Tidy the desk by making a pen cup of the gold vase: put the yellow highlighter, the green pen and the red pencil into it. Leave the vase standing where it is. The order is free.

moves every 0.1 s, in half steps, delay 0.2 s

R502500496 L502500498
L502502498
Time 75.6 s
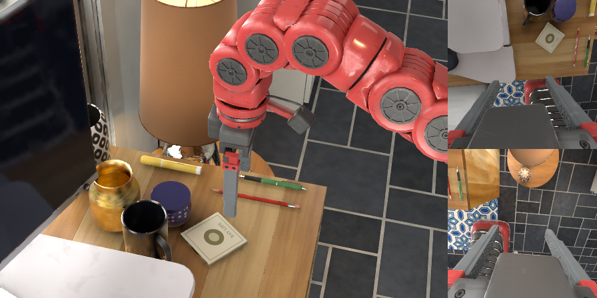C544 R559693561500600500525500597080e606630548 L509697430500600500524500597080e554634406

L500504502500506502500
L494508508500514504500
L489512515500524506500
L483516523500534508500e496510542
L477520533499544512500e498518550
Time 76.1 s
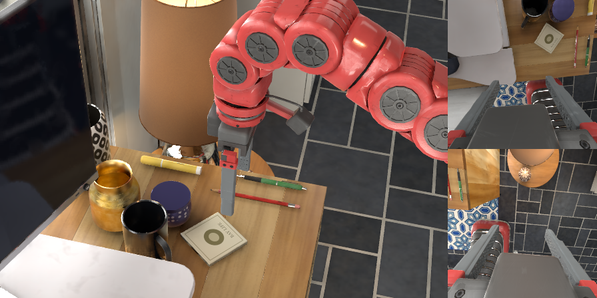C544 R559692561500600500525500597080e606630548 L508698431498600500529501596080e554634407

L474524541497554514500e500528554
L470526549495562516500e503526560
Re501500514 L466528556495570518500e503532564
Re503504514 L465530564491578522500e505536570
R502500498e501502514 L463530572489584525500e509540574
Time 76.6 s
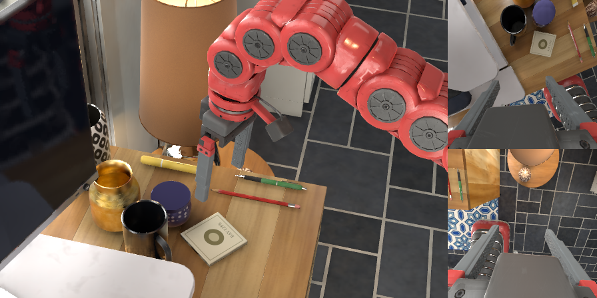C544 R559692561500600500525500597080e606630548 L502703440490599500563507577080e553639413

Re499500512 L465532578485590527500e513542577
Re499500514 L468534582481594527500e516546579
Re499502514 L470532585477598529500e520548583
L476528587473598531500e528550585
L482532589469598531500e528554585
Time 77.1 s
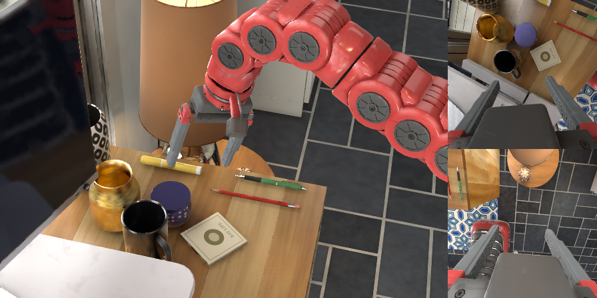C544 R559692561500600500525500597080e606631548 L494710458473596503595526519080e554650426

L484528589467598533500e532552579
L492530586463596532500e534550579
L496524584461592534500e539548574
L502524582459588532500e539548576
L506520578459582532500e541544570
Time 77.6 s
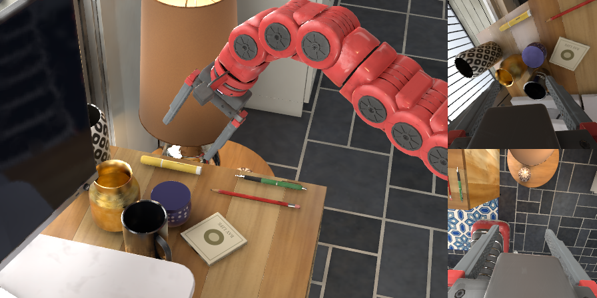C544 R559692561500600500525500597080e606630548 L490716478455589507571541442080e560662440

L509518572459576532500e541544566
L515520563459570530500e543540558
L515516557461562528500e538532554
L514514549465554524500e532526549
L516512539469546521500e528522541
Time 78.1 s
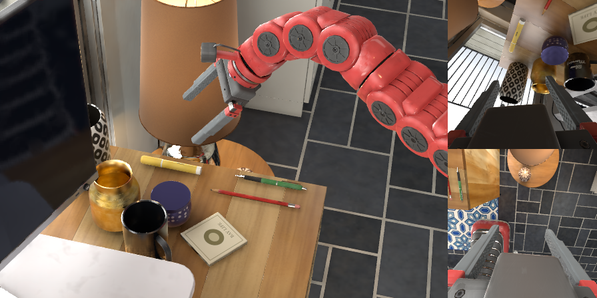C544 R559692561500600500525500597080e606630548 L491721495441580512514525404080e569674452

L513506531475538519500e524518535
L513506525481530515500e515510529
L511506518486520511500e509504526
L508506508490512506500e503496520
Le499494518
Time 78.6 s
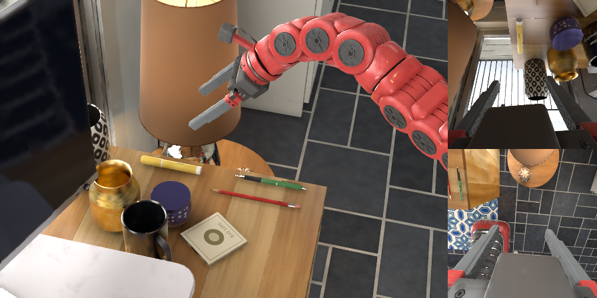C544 R559692561500600500525500597080e606630548 L494723504434574515481503402080e576680458

hold
L502500498
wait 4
L506500496
hold
L506502496
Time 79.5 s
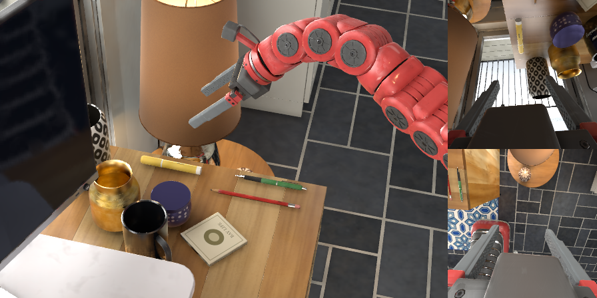C544 R559692561500600500525500597080e606630548 L494723505433573515477500403080e577682459

hold
hold
hold
R502502496 L502502498
R502512496e501512514 L502510498e495500512
R502526498e501528514 L502526498e495514512
